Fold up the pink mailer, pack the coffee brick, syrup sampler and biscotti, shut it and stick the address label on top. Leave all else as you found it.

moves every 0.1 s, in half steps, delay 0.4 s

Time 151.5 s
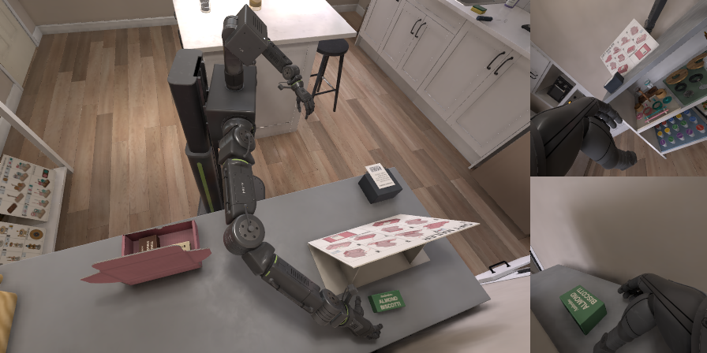C557 R595707266562568540554500416079t513493604i518585605m503585606r489585602l477584588e496657309 L563706490521594473445534577047t513490605i518431605m503431605r490430602l477429592e489653567

R539510527
R538508525
R536506522 L498500501
R536504522
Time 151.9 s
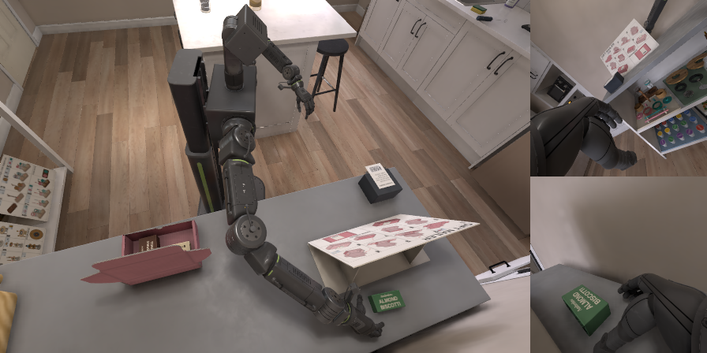C557 R598708268562568540554500416079t513493604i518585605m503585606r489585602l477584588e498658309 L563706489521594473445534577047t513490605i518431605m503431605r490430602l477429592e489653567

R532502519
R523500513
hold
hold
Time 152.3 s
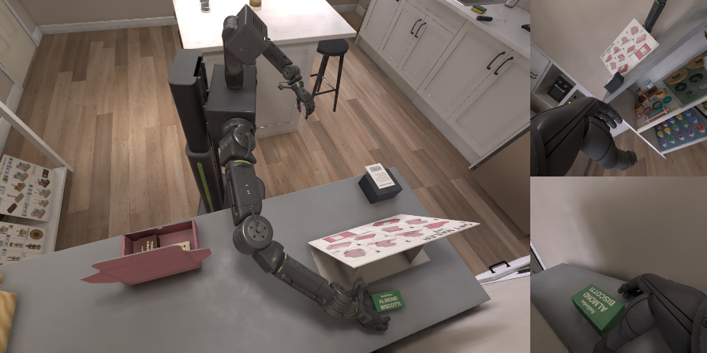C557 R605710272562568540554500416079t513493604i518585605m503585606r489585602l477584588e502661310 L563706490521594473445534577047t513490605i518431605m503431605r490430602l477429592e489653567

R498498501t500503500i500497500m500498500r500498500l500497501
Rt500508500i500491500m500493500r500492500l500493503
Rt500512500i500488500m500489500r500489500l500489503
Rt500511500i500489500m500489500r500489500l499487502
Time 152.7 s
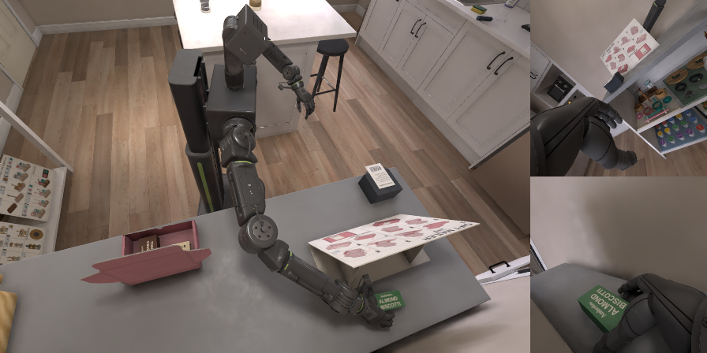C557 R609711274562568540554500416079t513493604i518585605m503585606r489585602l477584588e506662311 L563706490521594473445534577047t513490605i518431605m503431605r490430602l477429592e489653567

Rt499511500i500489500m500489500r500489500l499488500
Rt499512500m500488500r500488500
Rt500503500i500499500m500500499r500495500l500503499
Rt501513499i499494500m500500499
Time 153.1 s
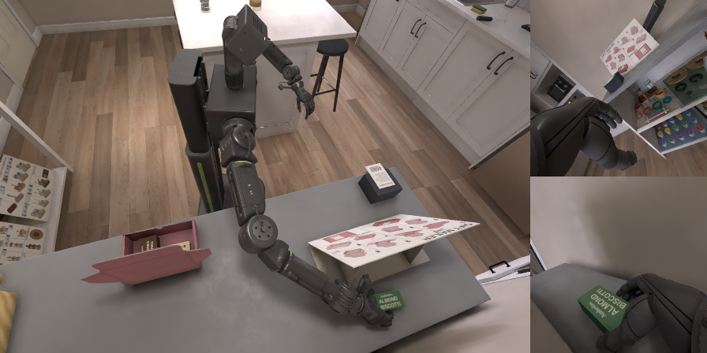C557 R609711274562568540554500416060t513503605i518575605m503577606r489577602l478573592e506662311 L563706490521594473445534577047t513490605i518431605m503431605r490430602l477429592e489653567

Rt502523497i499488499m500498499
Rt502526495i499485498m500495499
Rt503526494i500481497m500491498
Ri500479497m500489498r500495500l500496500
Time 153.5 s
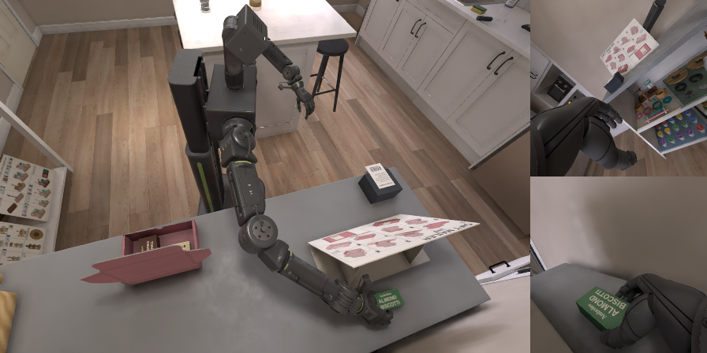C557 R609711274562568540554500416051t512507605i518572606m503570606r489566602l477566592e506662311 L563706490521594473445534577047t513490605i518431605m503431605r490430602l477429592e489653567

hold
Rt503525494r501495499l500496500
Rt502526494i499481497m501492499r501496499
hold
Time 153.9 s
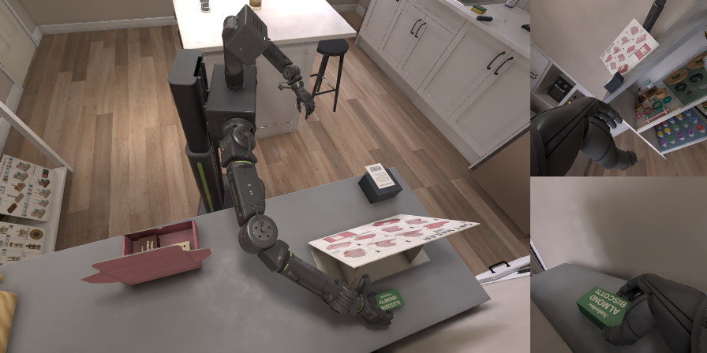C557 R609711274562568540554500416046t513512604i518572605m503570605r489568602l477569592e506662311 L563706490521594473445534577047t513490605i518431605m503431605r490430602l477429592e489653567

hold
R487486496
R472476485
R450472474
R434474464
R422480459
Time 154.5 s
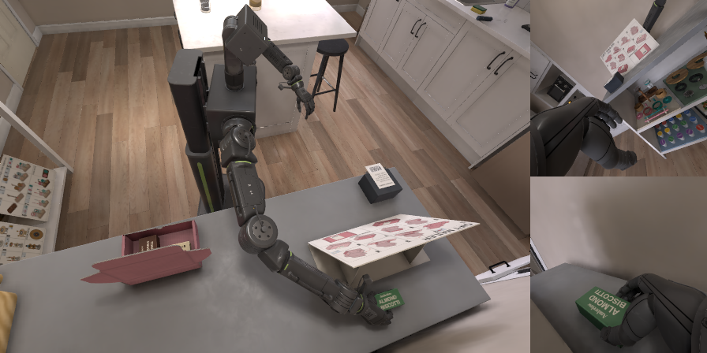C557 R609711274562568540554500416046t513511604i517570605m504568605r490565602l477565592e506662311 L563706490521594473445534577047t513490605i518431605m503431605r490430602l477429592e489653567

R420480458500498500500
R442462471500494500500
R469444489500492500500
R488450499
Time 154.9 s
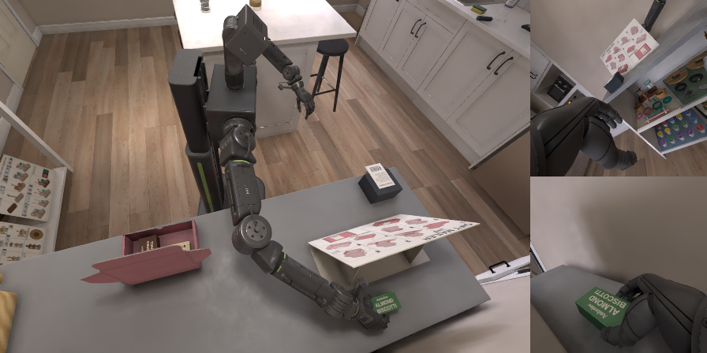C557 R602707270562568540554500416046t513511604i517570605m504568605r490565602l477565592e500659309 L563706490521594473445534577047t513490605i518431605m503431605r490430602l477429592e489653567

R496468502
hold
hold
hold
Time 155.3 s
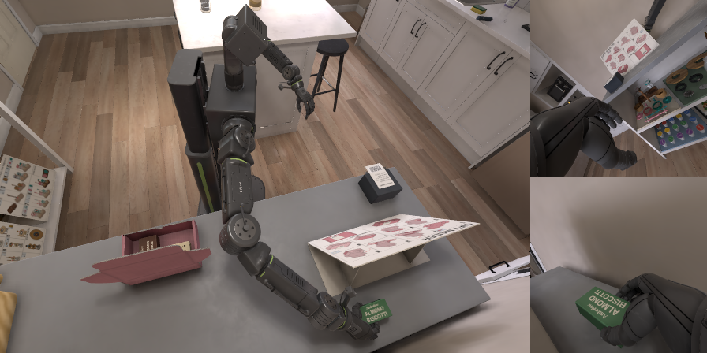C557 R592702265561568541556500417046t513511604i517570605m504568605r490565602l477565592e493655308 L563706489521594473445534577047t513490605i518431605m503431605r490430602l477429592e489653567

hold
hold
R499498503
hold
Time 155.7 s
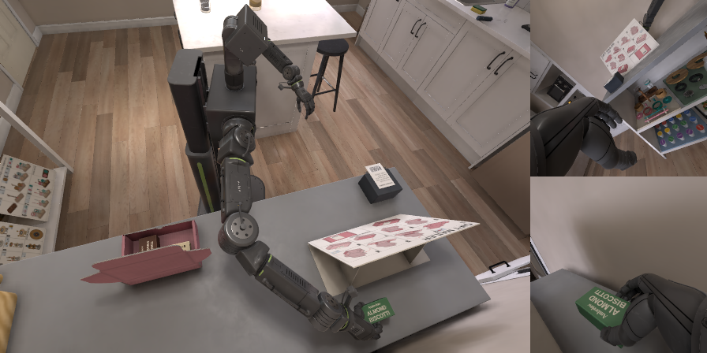C557 R592698265560568542557500418046t513510604i517570605m504568605r490565602l477565592e492654308 L563706490521594473445534577047t513490605i518431605m503431605r490430602l477429592e489653567

R497496504
R497496504
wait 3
R498494501 L498496501
R498484501e502488499 L498486501e500486500
R498468501e502472499 L498470501e500470500
R498452501e500456500 L496454502e500456500
R498438501e500450500 L496440502e497448499
